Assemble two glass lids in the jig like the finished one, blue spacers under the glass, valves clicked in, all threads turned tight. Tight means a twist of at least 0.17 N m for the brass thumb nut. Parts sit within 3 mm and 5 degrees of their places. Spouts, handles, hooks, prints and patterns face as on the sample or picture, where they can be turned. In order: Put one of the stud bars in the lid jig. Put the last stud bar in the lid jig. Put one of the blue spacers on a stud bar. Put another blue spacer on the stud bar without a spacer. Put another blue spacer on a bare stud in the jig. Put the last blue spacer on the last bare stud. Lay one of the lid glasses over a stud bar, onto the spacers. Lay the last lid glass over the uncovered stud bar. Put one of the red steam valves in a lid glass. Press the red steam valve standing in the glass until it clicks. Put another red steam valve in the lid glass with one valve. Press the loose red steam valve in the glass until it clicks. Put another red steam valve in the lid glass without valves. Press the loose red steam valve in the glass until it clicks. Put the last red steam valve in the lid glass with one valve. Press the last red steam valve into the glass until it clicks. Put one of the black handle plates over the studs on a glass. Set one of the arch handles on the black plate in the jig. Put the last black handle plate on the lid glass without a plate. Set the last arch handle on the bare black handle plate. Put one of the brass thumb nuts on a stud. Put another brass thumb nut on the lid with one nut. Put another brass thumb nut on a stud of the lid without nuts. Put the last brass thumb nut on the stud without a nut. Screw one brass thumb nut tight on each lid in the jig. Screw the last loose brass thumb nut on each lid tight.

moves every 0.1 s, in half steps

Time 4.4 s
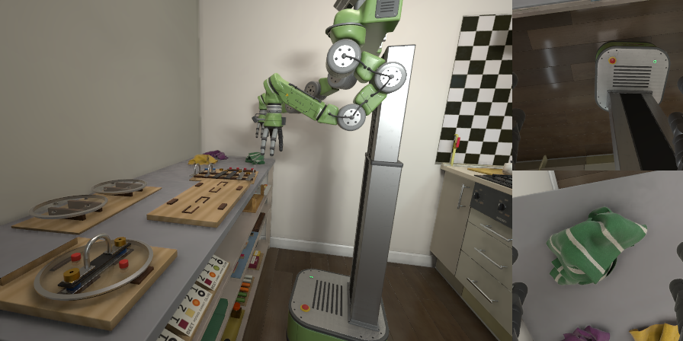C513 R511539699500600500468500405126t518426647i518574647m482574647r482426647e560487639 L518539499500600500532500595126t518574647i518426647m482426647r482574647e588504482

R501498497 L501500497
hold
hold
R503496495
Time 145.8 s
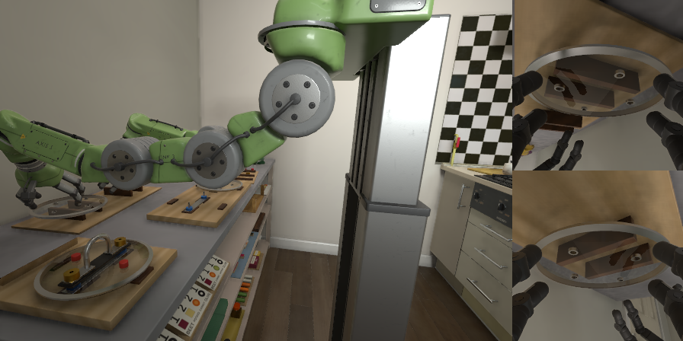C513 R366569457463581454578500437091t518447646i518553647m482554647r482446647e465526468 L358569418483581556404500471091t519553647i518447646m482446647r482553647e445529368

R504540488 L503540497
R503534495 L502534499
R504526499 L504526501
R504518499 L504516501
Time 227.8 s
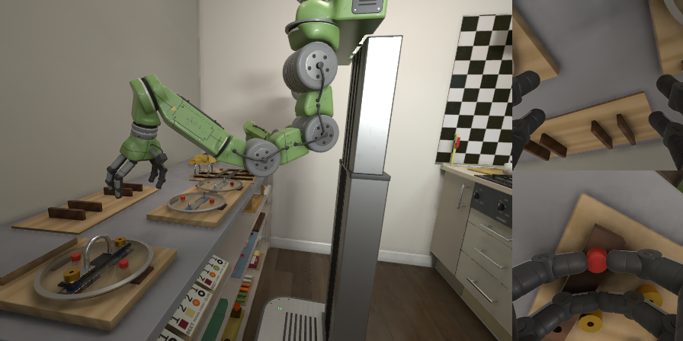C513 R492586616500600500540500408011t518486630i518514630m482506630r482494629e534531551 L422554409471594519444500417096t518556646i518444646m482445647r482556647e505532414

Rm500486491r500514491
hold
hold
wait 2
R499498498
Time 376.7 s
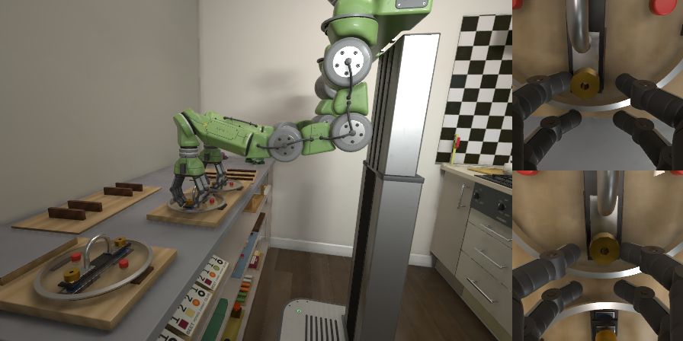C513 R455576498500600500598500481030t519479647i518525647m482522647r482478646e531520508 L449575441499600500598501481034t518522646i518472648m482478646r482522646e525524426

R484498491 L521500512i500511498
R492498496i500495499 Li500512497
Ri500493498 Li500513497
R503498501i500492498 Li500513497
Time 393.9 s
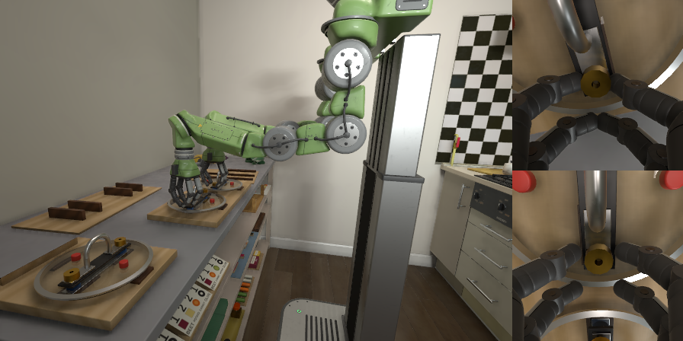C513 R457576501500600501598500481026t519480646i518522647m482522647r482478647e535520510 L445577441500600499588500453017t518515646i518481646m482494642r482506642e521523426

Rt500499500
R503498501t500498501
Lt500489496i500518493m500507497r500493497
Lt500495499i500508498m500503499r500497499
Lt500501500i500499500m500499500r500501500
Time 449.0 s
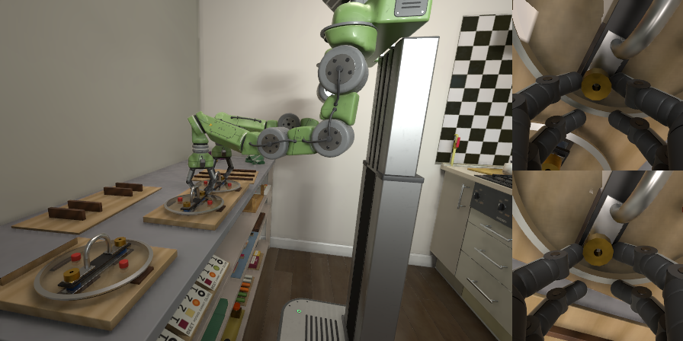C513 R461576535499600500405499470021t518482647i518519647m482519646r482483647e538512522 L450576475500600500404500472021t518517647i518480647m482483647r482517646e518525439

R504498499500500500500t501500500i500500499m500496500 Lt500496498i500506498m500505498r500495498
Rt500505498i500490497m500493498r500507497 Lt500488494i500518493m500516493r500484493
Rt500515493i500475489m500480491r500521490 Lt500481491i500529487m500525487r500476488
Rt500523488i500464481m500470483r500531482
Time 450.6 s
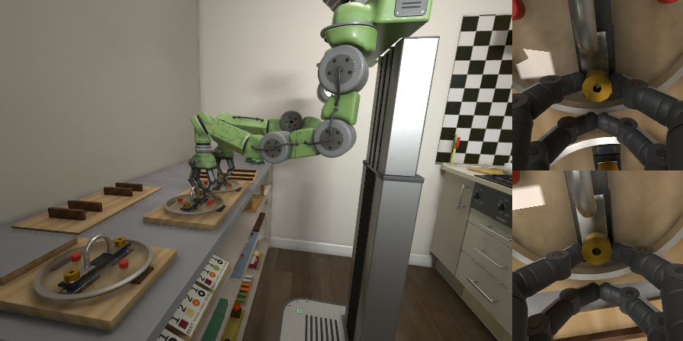C513 R464576535500600501406500534016t518483646i518516646m482507643r482496643e540510522 L453576475500600500407500536017t519516647i518483646m482495643r482506642e520528439

R509498495500544500500t501513495i500482493m500493497r500507497 L509498497500544500500i500519492m500508496r500492496
R505498496500518500500 L506498498499518498500t500487494i500517493m500506497r500494497
Rm500493497r500506497 Lt500488495i500515495m500505498r500495498
Ri500483493m500494497 Li500514495m500504498r500496498
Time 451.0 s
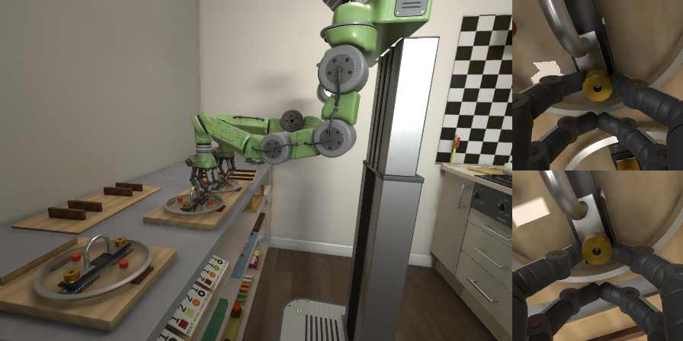C513 R465576534500600501411500547017t519483646i518516647m482507643r482495643e541509521 L454576475501600500413500549018t519516647i518483646m482494643r482507643e520528439

Rt500509497i500487495m500495498r500504498 Lt500491497i500510497m500503499r500497499
Rt500503499i500495499m500498500r500502500 Lt500497499i500504499m500501500r500499500
Rt500499500i500501500m500501500r500499500 Lt500501500i500500499m500499500r500501500
Rt500499500i500501500m500501500r500499500 Lt500501500i500499500
Rt500499500i500502500m500502500r500498500 Lt500501500i500498500m500498500r500502500
Rt500498500i500502500m500502500r500498500 Lt500502500i500498500m500498500r500502500
Rt500495500i500504500m500507501r500493501 Lt500504500i500495500m500493501r500507501
Rm500509502r500489502 Lt499504499i500496500m500490502r500510502
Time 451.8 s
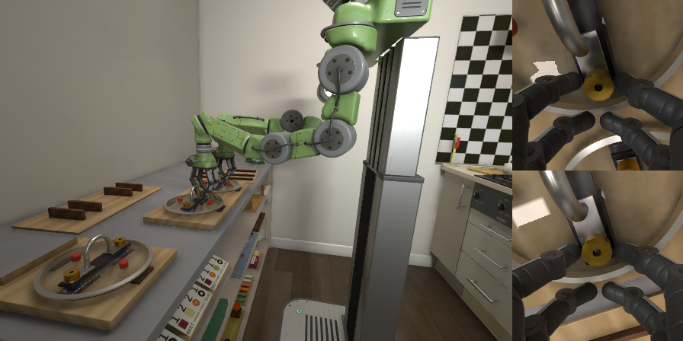C513 R464576534500600501411500547026t518478647i518521647m482513644r482490644e541509521 L454576475501600500413501549027t519521647i518478646m482489644r482512644e520528439

Rt500498499m500509502r500488502 Lt499502499i500499500m500489502r500510502
R502498499t500501500m500507502r500491502 Lm500492502r500508502
R500498500500496500500 L502498499501494502500i500501500m500495502
R496494501500468500500m500503501r500497501 L499494503501468502500m500497501r500503501
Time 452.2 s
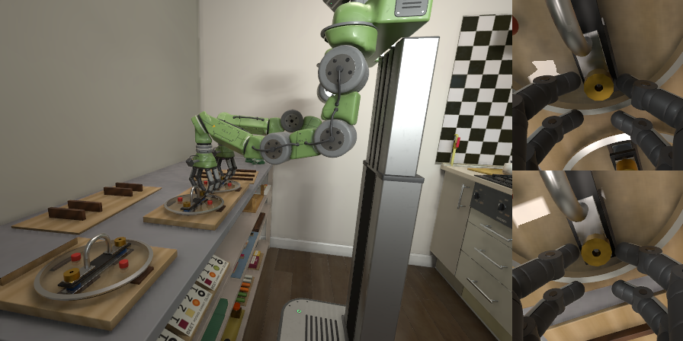C513 R464576534500600501410500543028t518478647i518523647m482521646r482480646e540509521 L454576475500600500411500545028t518522646i518478646m482479646r482521646e521528439

R493492498500442500500 L496492508500444500500
R494494489501454502500 L499494515500456500500
R499498479 L501498521500482500500
R516500480 L487498519
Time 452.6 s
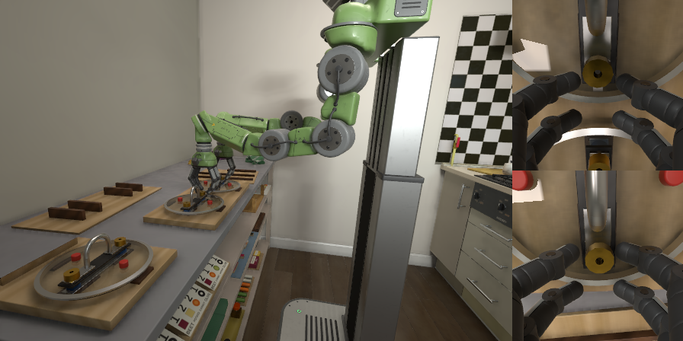C513 R463576532500600501402499519028t518478647i518523647m482522647r482479646e540510521 L453576478500600500402500521028t518522646i518478646m482478646r482522646e520526440

R528496484 L475498513
R518498498i500499499 L487498498
R501500515 L505498484
R496500525499500498500i500494498 L506498475i500504499
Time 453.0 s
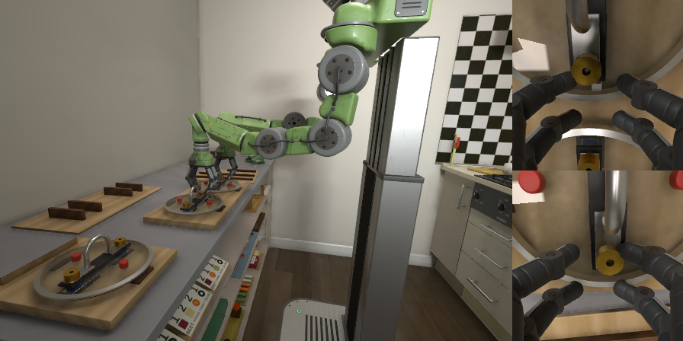C513 R465575532499600501402499519031t518478647i518525647m482522647r482479646e543511520 L451576477500600500402500521031t518522646i518475647m482478646r482522646e517525441

R505498528 L499500473i500504499
R517498524i500494499 L488498477
R517500518 L489498480i500506499
R482500515i500492498 L521498482
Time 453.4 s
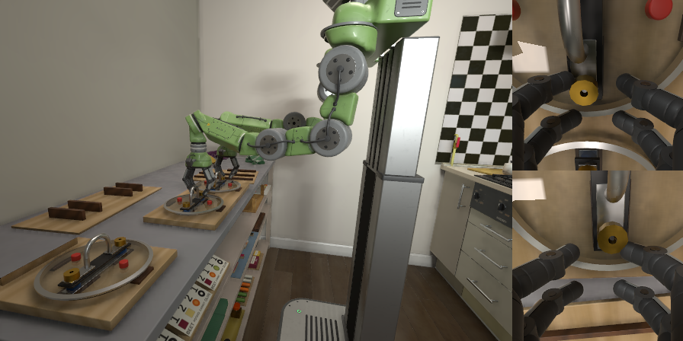C513 R467576537500600500402500519031t518478647i518525647m482522647r482479646e543511522 L449576473500600500402500521032t518522646i518474647m482478646r482522646e517525439

R449500513i500491498 L553498482i500509498
R462496500i500496499 L540500495i500504499
R496498487i500501501 L508498512i500499500
R506498475i500503501 L500500525t500496499
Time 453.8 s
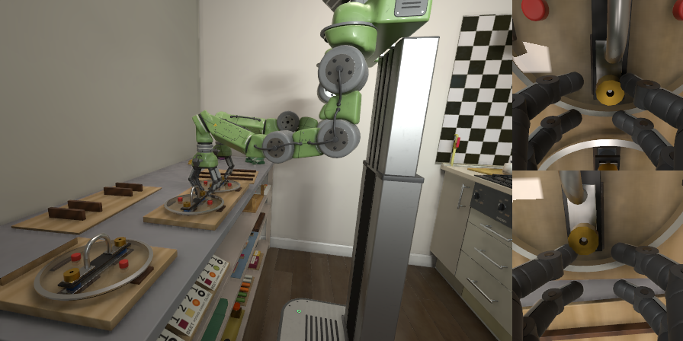C513 R461576537500600501402500519027t518476647i518520646m482522647r482479646e537510523 L455575474500600500402500521029t518525647i518480646m482478646r482522646e522527438

R499498471 L507500527t500496499
R487498475t501503499 L518500521t500495499
R487498481t501505498 L518500515t500493499
R519496481t501507498 L484500514t500492499
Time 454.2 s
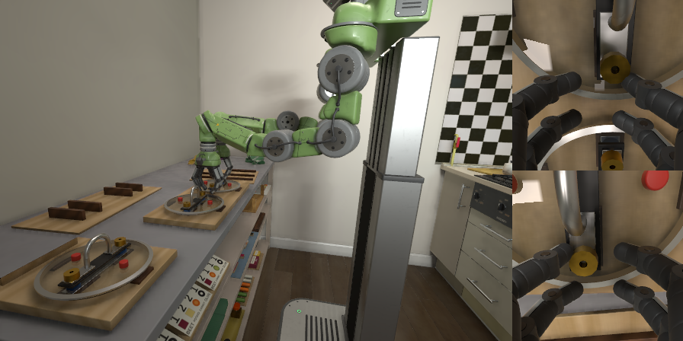C513 R460576532500600500402500519030t519475647i518521647m482522647r482479646e536510521 L456575478500600500402500521031t519525647i518479646m482478646r482522646e523527439

R552496485t500509498 L449500513
R542498499t500503499 L462498500
R511498513t500499500 L496496487t500502500
R499500523t500497501 L506498475
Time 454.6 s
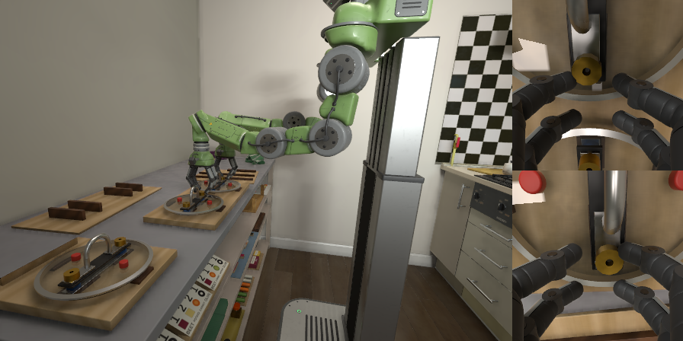C513 R465575532499600500402499519029t519480646i518525647m482522647r482479646e542510520 L451575477500600500402500521028t519520646i518476647m482478646r482522646e517525441

R505500528 L499500471i500504499
R517500524i500495499 L488500477i500504499
R520500516 L484498484t500501500i500505499
R500500506i500492498 L506498492i500506499
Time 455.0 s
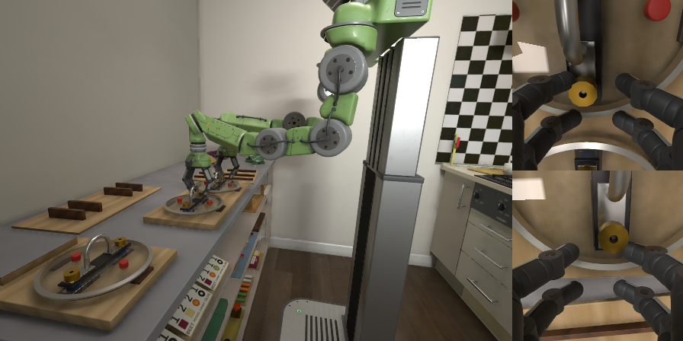C513 R467575537500600500402500519033t519478647i518527648m482522647r482479646e544511522 L449576473501600500402500521032t519522646i518473647m482478646r482522646e517525439

R477500499i500491498 L527498497i500508498
R476498498i500493498 L525498500i500507498
Ri500497499 Li500501500
Ri500502500 Li500498501
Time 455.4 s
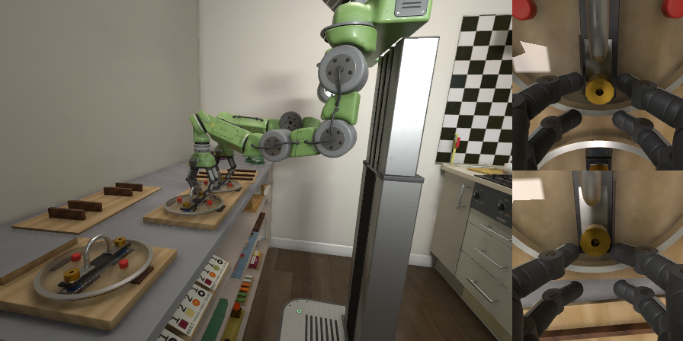C513 R464576537500600500402500519024t519478647i518518645m482522647r482479646e540510522 L452576473500600500402500521026t519522646i518480646m482478646r482522646e520526438

Ri500503501
R501498497501496502500i500503501 L503498501500494500500
R496500495500474500500i500502501 L499500504500472500500i500499500
R493502492500448500500 L496502508500448500500
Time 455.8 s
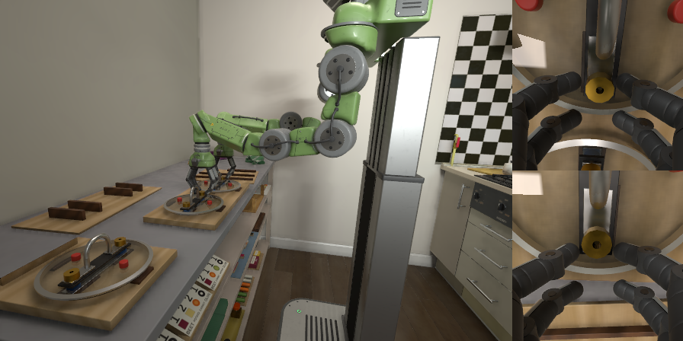C513 R463576536500600500400500506027t519478647i518521647m482522647r482479646e540511522 L452576474500600500400500508028t519522646i518479647m482478646r482522646e520526439

R490502489500436500500 L492504509500436500500
R489502487500438500500t500503500i500497500m500497500r500502500 L494504508500438500500t500498500i500503500m500502500r500498500
R493500492500460500500t500505500i500495500m500495500r500504500 L497500505500462500500t500496500i500505500m500505500r500496500
Rt500505500i500495500 L500498500500486500500t500496500
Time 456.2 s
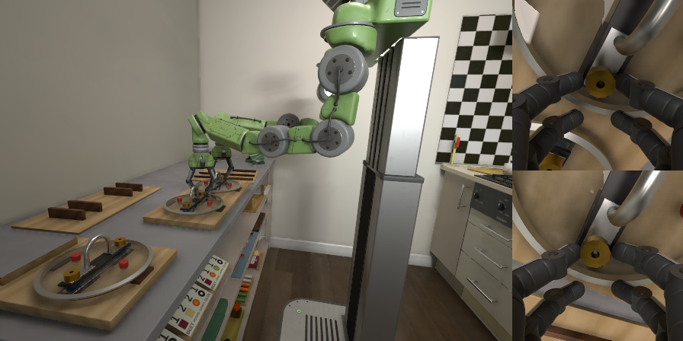C513 R461576534500600500404500471023t519480647i518520647m482520647r482480646e537512522 L450576475500600500404500473024t519521646i518480647m482480646r482520646e518523440

Rt499500500i500495500m500495500r500504500e500534500 L502498499t500495500i500505500m500505500r500496500
Rt500501500i500499500m500499500r500501501e500534500 Lt500501500m500504500r500496500
Rt500512495i500484493m500485494r500514494e499528498 Lt500494498i500507498m500507498r500494498
Rt500523490i500471485m500473486r500527486 Lt500482492i500524489m500523489r500478490
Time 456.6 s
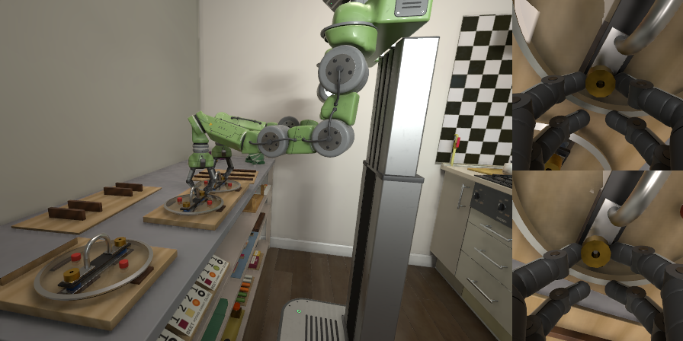C513 R461576534500600500404500471018t519482647i518516646m482510644r482489644e538516522 L450576476500600500404500472019t519519647i518484647m482488645r482514645e518523440

Rt500523489i500469484m500473485r500527485 Lt500472486i500536478m500534479r500466480
R504498499500504500500t500523490m500482490r500518491 L504498499500504500500m500528482r500472483
R506498500500526500500t500523489i500468484m500481490r500518491 L506498500500528500500t500474488i500535480m500522487r500478487
R511498501501552502500t500522490i500470485m500483491 L511498501501552502500t500476489i500533482m500520489r500480489
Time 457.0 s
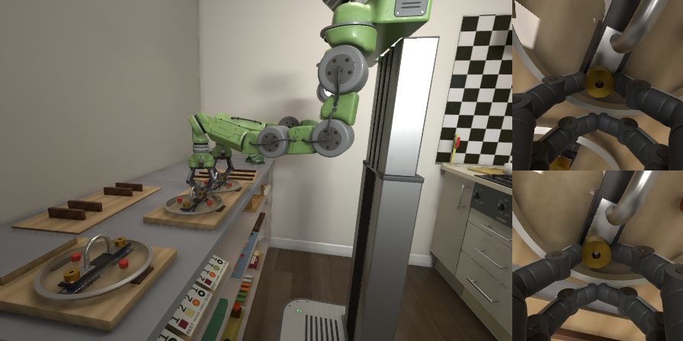C513 R461576534500600500402500483017t518483646i518516646m482505642r482494642e538516522 L451576476501600500401501486016t519517646i518485646m482496642r482506642e518524440

R513498500501566502500t501521491i500471486m500484492r500516492 L513498500501564502500t500477490i500532483m500519490r500481490
R512498498500564500500t501520491i500472486m500485492r500515492 L512498498500562500500t499479491i500530484m500518490r500482491
R508498499500540500500t501519492i500473487m500486493r500513493 L508498497500540500500t499480491i500529485m500516491r500484491
Rt500518492i499474488m500487493r500512494e496520499 Lt499481492i500527486m500515492r500485492
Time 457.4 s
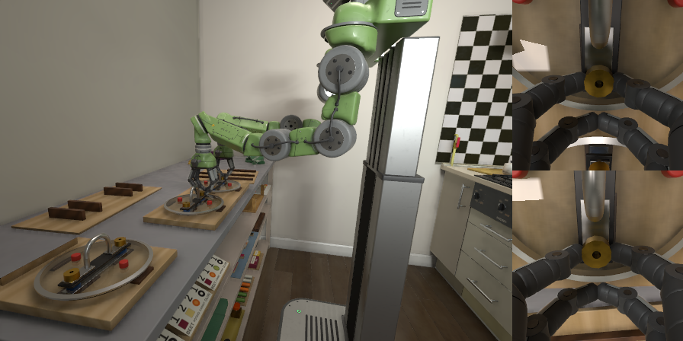C513 R463576535500600501402499518017t518483646i518516646m482505642r482494642e540514522 L453576476500600500402500521016t519517646i518485646m482496642r482506642e520526439

Rt500517493i499475489m500488494e494522500 Lt499483493i500526488m500513494r500487494
Ri499476489m500489494r500511495 Li500525488m500512494r500488494
Ri499476489 Lt499484493i500524489m500511494
Ri499477489r500510495e494510500 Lt499485494i500523490m500511495r500489495
Rt501516493i499477490m500490495e494510500 Li500522490m500510495r500490495
Ri499477490e494510500 L499498498
Ri499477490e494510500 Lt500486494i501521490m500509495r500491495
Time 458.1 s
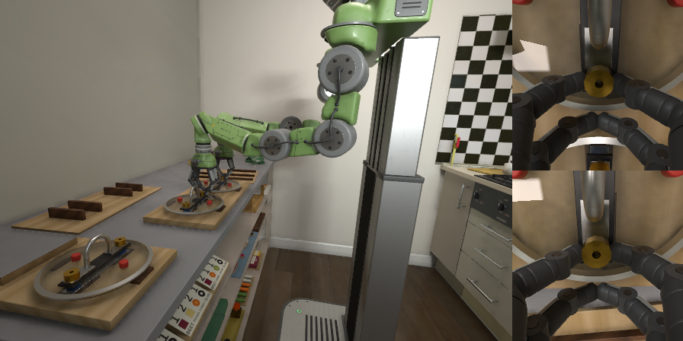C513 R463576535500600501402499518017t518483646i518516646m482505642r482494642e540515522 L453576475500600500402500520017t519517646i518484646m482495643r482506643e520526439

Ri499478490e494510500 Lt500486495i501521491r500491496
R501498497500502500500i499478490 Lm500509496
Rt500516494i499478490r500509496
R504498499500518500500i499478490 L505498496500518500500i501521491
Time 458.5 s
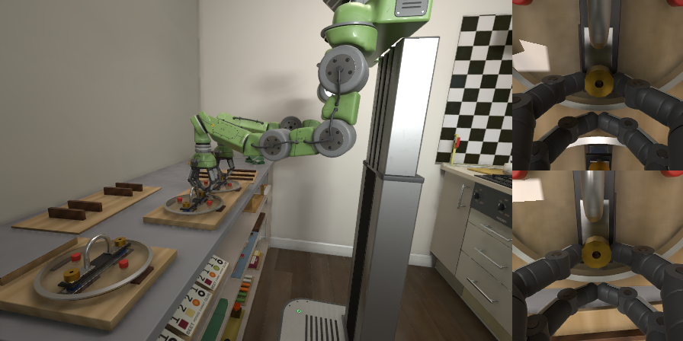C513 R463576534500600501402500520017t518483646i518516646m482505642r482494642e540515522 L453576475500600500402500522017t519517647i518484646m482495643r482507643e520526439

R509498497500550500500i499477490 L509498495500550500500i501520491m500508496r500492496
R509498497500556500500i498478491m500491496 L509500495500556500500t499487495i501519492m500507497r500493497
R507498496500532500500t501516494i498479491 L507498496500532500500t499488495i501518492m500506497r500494497
Rt501515494i498479491m500492496r500508496 Lt499489496i501517493
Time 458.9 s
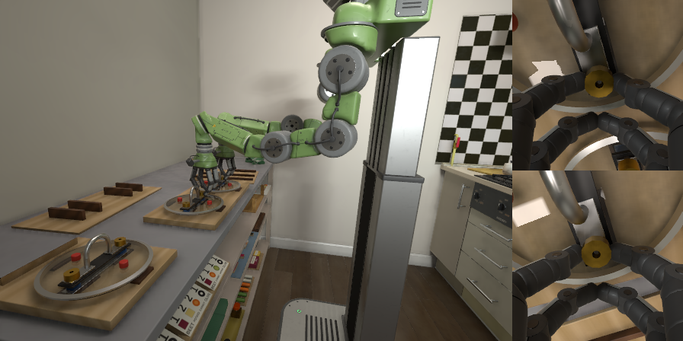C513 R465576534500600501412500547018t518483647i518517647m482505643r482494642e541514521 L454576475500600500412500548017t519517647i518484646m482495643r482507643e521527439

Ri498479491 Li501517493m500505498r500495498
Rt501514495i498480492m500493497r500506497 Li501517493
Rt501507498i499490497m500496499r500503499 Lt500494498i501509497m500503499r500497499
Rt500501500i500499500m500499500r500501500 Lt500500499i500501500m500501500r500499500
Rt500499500i500501500m500501500r500499500 Lt500501500i500499500m500499500r500501500
Rt500499500i500501500m500501500r500499500 Lt500502500i500499500m500498500r500502500
Rt500498499i500502499m500502499r500498499 L500500500t500502500i500498500m500498500r500502500
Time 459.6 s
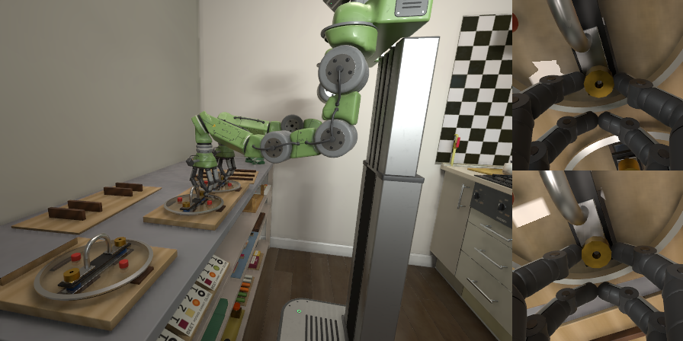C513 R464576534500600501412500547022t517480647i518519647m482507643r482492643e541514521 L454576475500600500412500548021t519519647i518482647m482493643r482508643e521527439

Rt500498500i500502500m500503500r500497500 Lt500503500i500498500m500497500r500503500
Rt501496499i500504499m500510501r500491501 Lt500503500i500496499m500490501r500508501
Rt501498500i500503500m500511503r500490503 Lt499501500i500496499m500488502r500510502
Ri500502500m500510503r500490503 Li500498500m500489503r500509503
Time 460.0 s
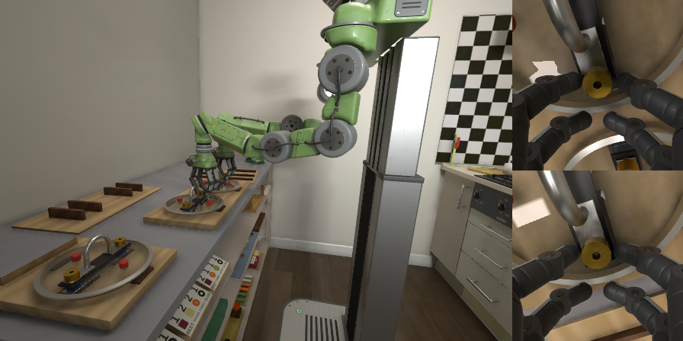C513 R464576534500600501412500547029t518477647i518522646m482514644r482485644e541514521 L454576475500600500412500548028t519522647i518479646m482486644r482515644e521527439

Rt500501500m500507502 Lr500506502
R500498500500482500500r500496501 L500498500500484500500m500496501r500504501
R497498503500452500500r500498501 L496498499500452500500
R493498504500430500500 L491498499500430500500
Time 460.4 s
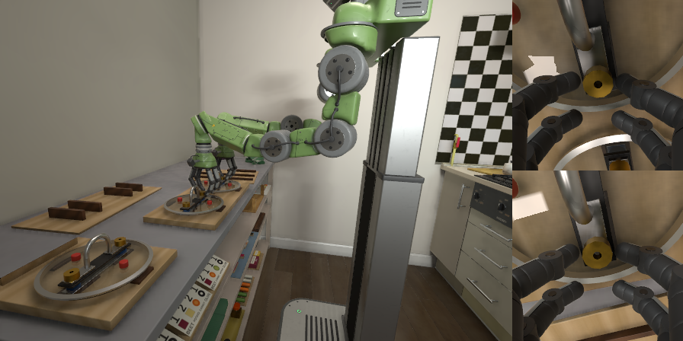C513 R464576534500600501405500532028t518478647i518522647m482521646r482479646e540514521 L453576475500600500406500534028t518522647i518478647m482479646r482521646e520526439

R491498503500424500500 L489500499500422500500
R494500500500440500500t500505500i500495500m500496500r500505500 L491500499500440500500t500495500i500505500m500504500r500496500
R497498499501470502500 L497498499500470500500
Rt500505500i500495500r500505500 L502498499t500495500i500506500m500504500r500496500
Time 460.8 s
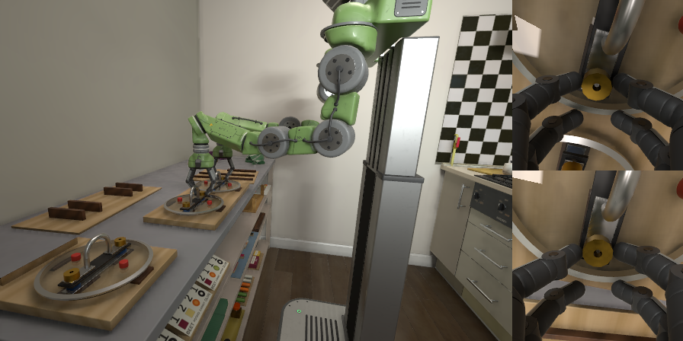C513 R462576535500600501400500491022t518481647i518520647m482519646r482481647e539516522 L451577475501600500400501493022t518518647i518480647m482481646r482519646e519524439

R504498499500500500500i500495500m500496500r500505500 Lt500495499i500500499m500504500r500496500
Rt501500500i500499500m500496501r500505500 L502498499t500499499m500504500r500496500
Rr500505500 Lm500504500r500496500
Rm500495500r500505500 Lm500504500r500496500
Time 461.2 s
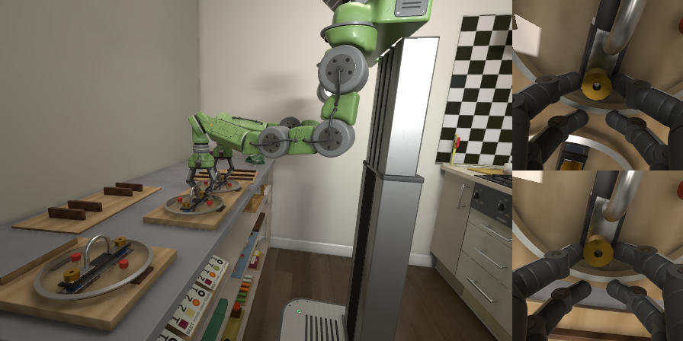C513 R462576535500600501400500491021t519482647i518519647m482515647r482487647e539516522 L451577475501600500400501493022t518518646i518479647m482485646r482515646e519524439

Rm500494500r500505500 Lm500504500r500496500
Rt499500500m500494500r500505500 Lt500501500m500504500r500496500
Rm500495500r500505500 Li500499500m500504500r500496500
Rm500494500r500505500 Lm500505500r500496500
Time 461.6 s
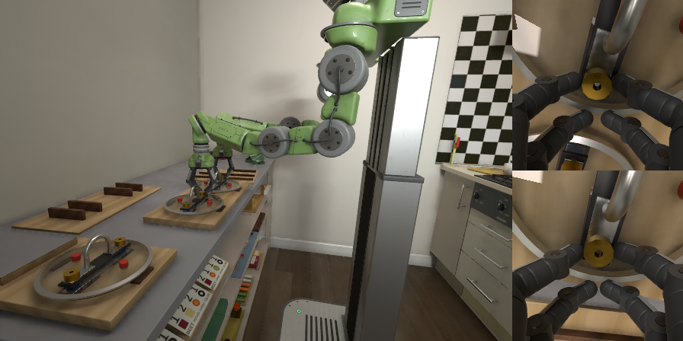C513 R462576535500600501400500491022t518482647i518520647m482509647r482492647e539516522 L451576475501600500400501493023t518519646i518479646m482489646r482511646e519524439

Rt500508497i500488495m500490495r500509495 Lr500496500
Rt500519492i500473488m500477486r500522486 Lm500505500r500495500
Li500501500m500501500r500499500
R502498499i500473488m500478487r500522487 Lt500487495i500519493m500518491r500483491
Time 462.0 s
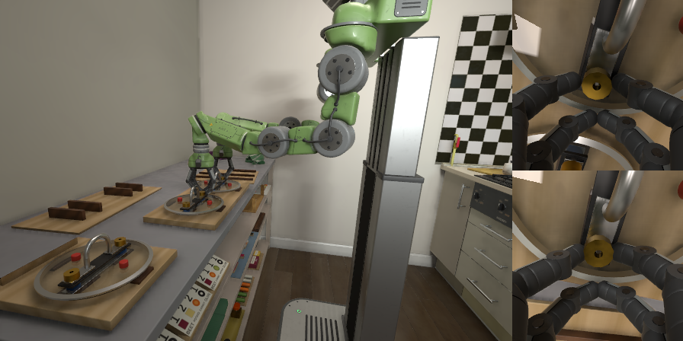C513 R462576535500600501400500492017t518484646i518518646m482505645r482495645e539516522 L451576475501600500400501493023t518519646i518479646m482493647r482507647e519524439

Rt500520490i500469485m500474484r500526484 Lt500498500i500502500m500503500r500497500
Rt500523488i500465481m500470480r500530480 Lt500498499i500504499m500505498r500495498
Rt500526486i500462478m500467476r500533476 Lt500485494i500522491m500523487r500477487
Rt500529484i500458474m500463472r500537472 Lt500473486i500538478m500538472r500462472
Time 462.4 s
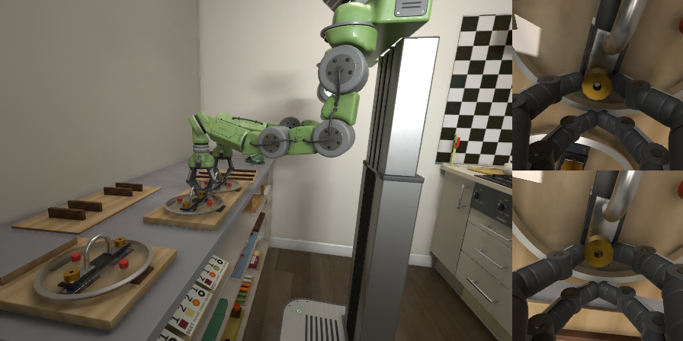C513 R462577535500600501400500492016t519485646i518517646m482505645r482495645e539516522 L451576475501600500400501493018t518516646i518482646m482495646r482505646e519524439

Rt500531481i500455470m500460468r500539468 Lt500469482i500544472m500542465r500458465
R504498499500506500500 L502498499501508502500t500469482i500543472m500542465r500458466
R506498498500522500500m500461468 L504496501501522502500r500458466
R508496499498534501500t500531482 L508496504500534500500i500541473
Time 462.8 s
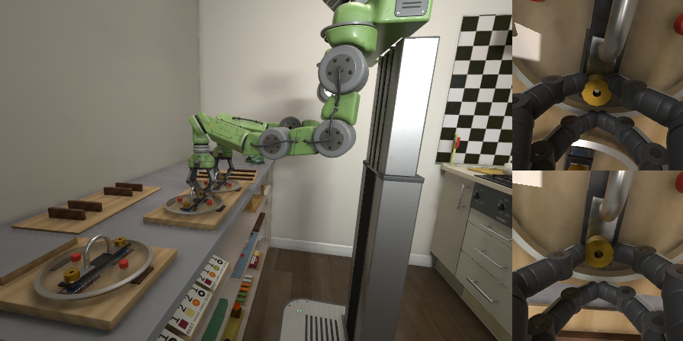C513 R463577534500600501400500502015t518485645i518517646m482505645r482496645e539516522 L451577474500600500400500503012t519513645i518485645m482496646r482505645e519525439

R508496499498538501500 L510496505500538500500
R506498500500530500500 L508496506500530500500
L506496506500516500500
hold
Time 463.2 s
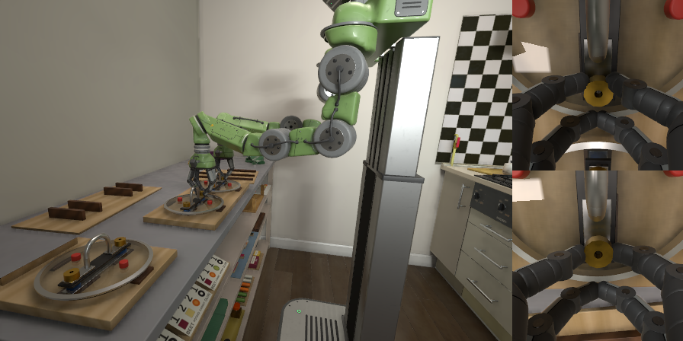C513 R464577534500600501402500518015t518485645i518517646m482505645r482496645e540515522 L452577474501600499402501520011t520513645i518486645m482496646r482505645e520525439

hold
R506498500500528500500 L508496506503528501500
R510498499500552500500 L512496504503552501500
R508498499501540502500 L510496505500542500500
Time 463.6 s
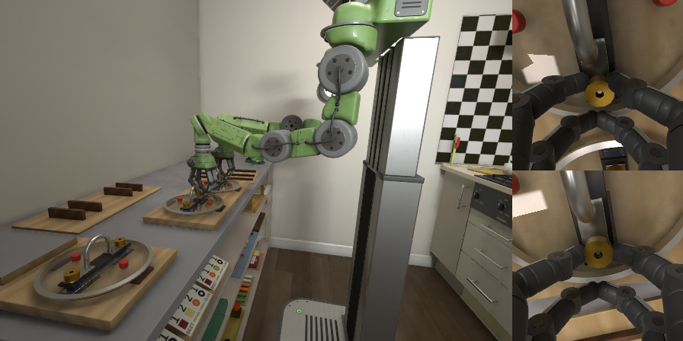C513 R464576534500600501408500539015t518485645i518517646m482505645r482496645e541514521 L453577473500600500408500540012t521513645i518485645m482496646r482505645e521527438

R504498501501516502500 L506498506500518500500
hold
Li501541472
Rt501524487i500464479m500468478r500532478 Li501541472
Rt500508497i500486495m500488494r500512494 Lt497472484i502541472
Rt500499500i500500501m500501500r500500501 Li502541472
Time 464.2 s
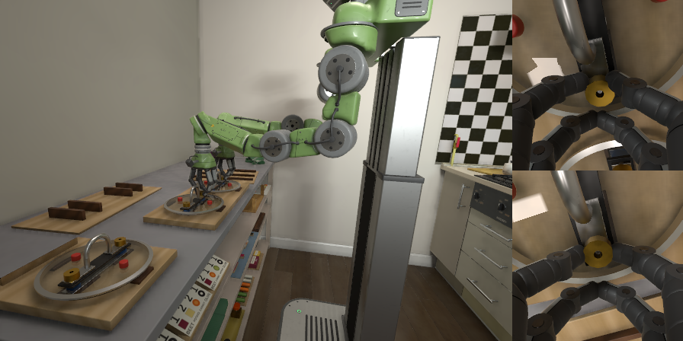C513 R464576534500600501409499541017t517484646i518517646m482506645r482495645e541514521 L453577473501600500409501542012t521513645i518485645m482496646r482505645e520526439

Rt500499500i500501500r500499500 Li502541472
R503498503t500499500i500502500m500501500r500499500 Li502541472
Rt500499499i500502499m500501499r500498499 Li503541472
Rt501495500i500505500m500506500r500493500 Li503541472
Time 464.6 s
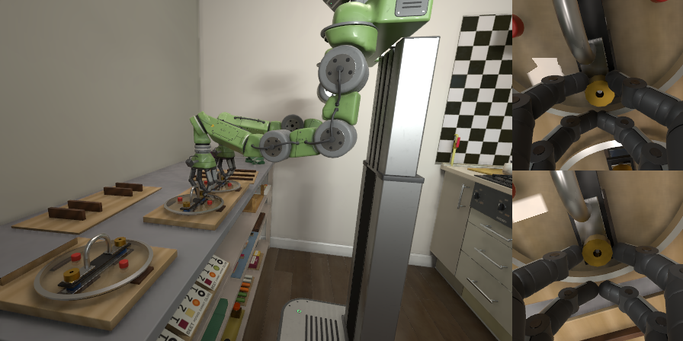C513 R465576534500600501409499542022t517482646i518520646m482508645r482493645e541514521 L453577473501600500409501542012t521513645i518485645m482496646r482505645e520526439

Rt501493500i500505500m500513501r500487501 Lt496472484i503541472
Rt501494501i500503500r500487501 Li503541472
Rt500499501i500499500m500509501 Li503541471
R503500501498496501500t500502500 Li504541471
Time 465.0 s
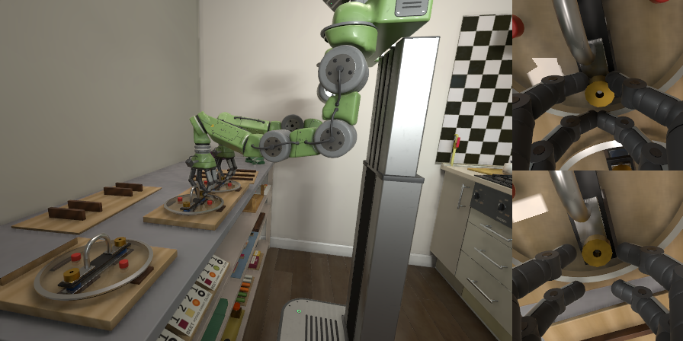C513 R464576534500600501409499542031t518476647i518523647m482520647r482480646e541514521 L453577473501600500409501542012t520513645i518485645m482496646r482505645e520526439

R499500503498472501500i500499500m500502500r500498500 Li504541471
R495500504500444500500t500501500 Li504541471
R491498503500430500500 Li504541471
R492498501500434500500t500502500i500497500m500497500r500502500 Li504541471
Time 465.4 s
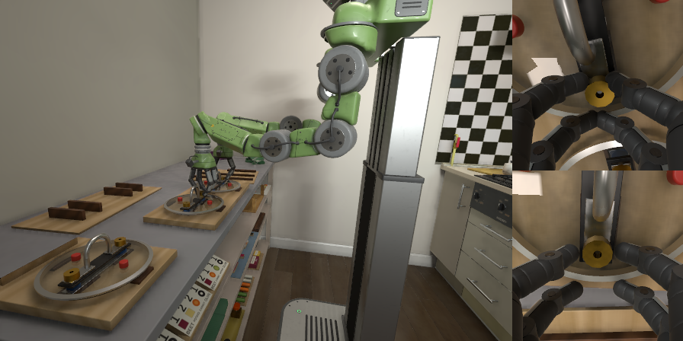C513 R463576534500600500400500503028t518478646i518522647m482522647r482479646e540515522 L453577473501600500409501542012t520513645i518485645m482496646r482505645e520526439

R496500501500458500500t500505500i500495500m500495500r500504500 Li504541471
Li505541471
R503498501t500504500i500495500m500495500r500504500 Li505541471
Rt500499500i500501500m500495500r500504500 Li505541471
